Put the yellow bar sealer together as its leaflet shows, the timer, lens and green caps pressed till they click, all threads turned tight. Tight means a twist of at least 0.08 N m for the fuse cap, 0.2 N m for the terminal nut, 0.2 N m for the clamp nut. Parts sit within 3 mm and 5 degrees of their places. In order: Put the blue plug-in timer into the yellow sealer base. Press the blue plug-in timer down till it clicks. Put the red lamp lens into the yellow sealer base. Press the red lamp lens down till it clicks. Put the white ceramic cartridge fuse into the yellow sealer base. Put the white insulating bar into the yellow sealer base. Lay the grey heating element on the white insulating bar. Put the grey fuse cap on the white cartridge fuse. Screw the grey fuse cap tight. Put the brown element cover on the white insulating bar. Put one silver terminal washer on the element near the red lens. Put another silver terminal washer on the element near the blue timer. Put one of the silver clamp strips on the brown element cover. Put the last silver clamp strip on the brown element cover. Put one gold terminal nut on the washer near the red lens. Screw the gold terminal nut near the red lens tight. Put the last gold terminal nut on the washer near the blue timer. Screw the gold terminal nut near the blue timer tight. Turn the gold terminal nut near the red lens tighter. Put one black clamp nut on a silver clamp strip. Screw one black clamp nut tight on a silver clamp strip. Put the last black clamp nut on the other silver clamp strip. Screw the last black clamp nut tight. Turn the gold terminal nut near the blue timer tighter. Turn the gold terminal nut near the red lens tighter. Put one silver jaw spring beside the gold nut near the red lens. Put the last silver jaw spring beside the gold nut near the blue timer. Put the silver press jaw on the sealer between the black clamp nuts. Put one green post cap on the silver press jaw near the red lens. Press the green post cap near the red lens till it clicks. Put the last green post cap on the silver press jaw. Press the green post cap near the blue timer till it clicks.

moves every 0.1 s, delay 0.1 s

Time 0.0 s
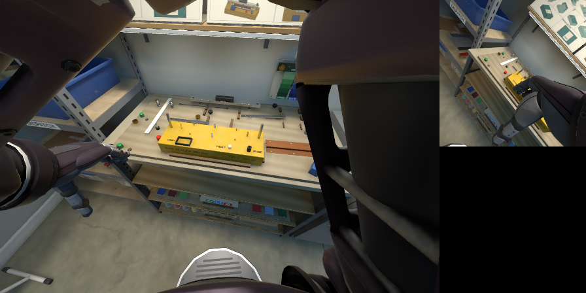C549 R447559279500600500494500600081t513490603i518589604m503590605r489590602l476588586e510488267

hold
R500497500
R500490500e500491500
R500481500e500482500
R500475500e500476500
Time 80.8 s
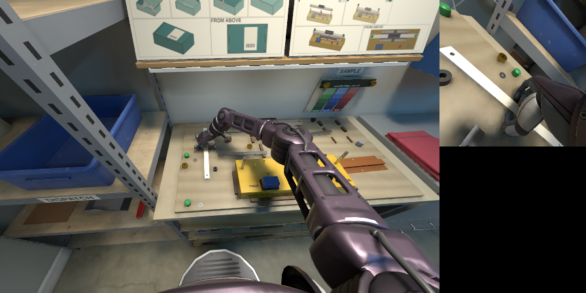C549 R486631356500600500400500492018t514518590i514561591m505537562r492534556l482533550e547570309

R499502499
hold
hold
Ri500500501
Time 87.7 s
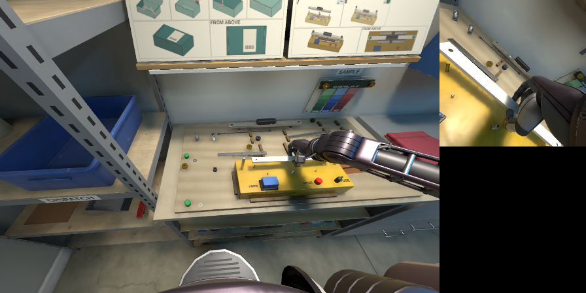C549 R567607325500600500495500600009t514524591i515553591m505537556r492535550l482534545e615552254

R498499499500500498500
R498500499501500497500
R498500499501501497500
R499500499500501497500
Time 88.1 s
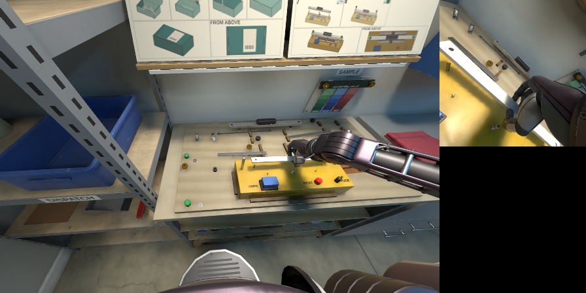C549 R566607325503600501495500600009t514524591i515553591m505537556r492535550l482534545e614551254

R499500499500501496500
R499500500500500496500
R499501500500500496500
R499500499500501497500
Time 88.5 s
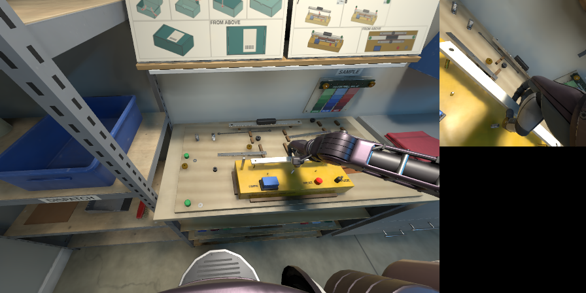C549 R567607325508600500496500600009t514524591i515553591m505537556r492535550l482534545e614551256

R499500499501501497500
R498500499501500497500
R498500499500500497500
R499500500
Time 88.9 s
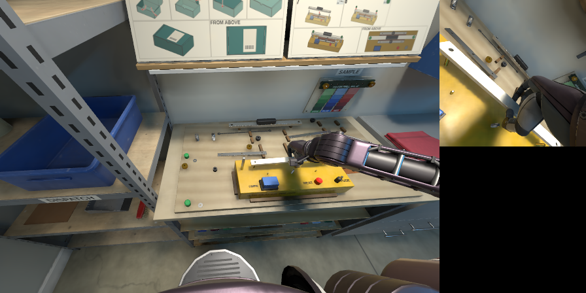C549 R567607324512599501496500600009t514524591i515553591m505537556r492535550l482534545e614551257

hold
hold
hold
hold
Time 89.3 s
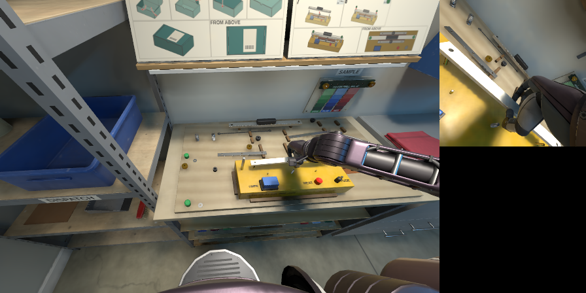C549 R567607325512599501497500600009t514524591i515553591m505537556r492535550l482534545e613551258

hold
R499500499
R500502498500500501500
R500504498
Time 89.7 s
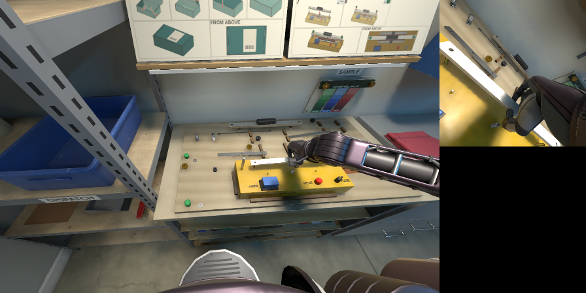C549 R567608324512599501497500600009t514524591i515553591m505537556r492535550l482534545e614551257

R500505499500499501500
R499505499
R499504499
hold
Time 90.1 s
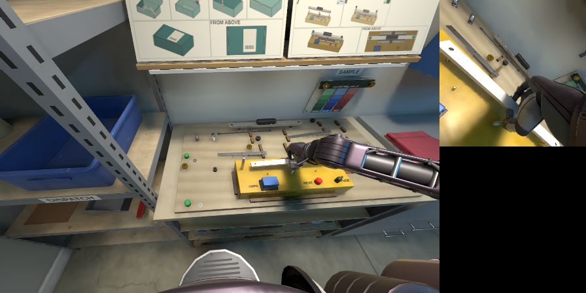C549 R567610324511599501496500600009t514524591i515553591m505537556r492535550l482534545e614552257

R499501500
R499501500
hold
hold
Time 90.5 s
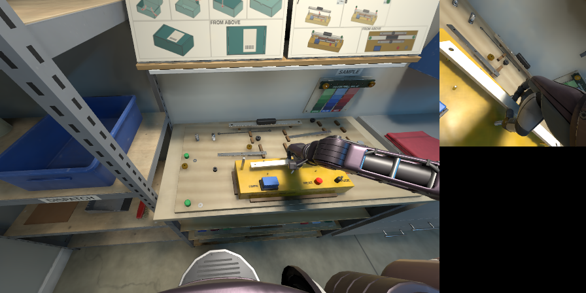C549 R567611324511599501496500600009t514524591i515553591m505537556r492535550l482534545e614552257

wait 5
R499500500500500501500
R499502500500500502500
R499503500500500503500
R499503500500500503500
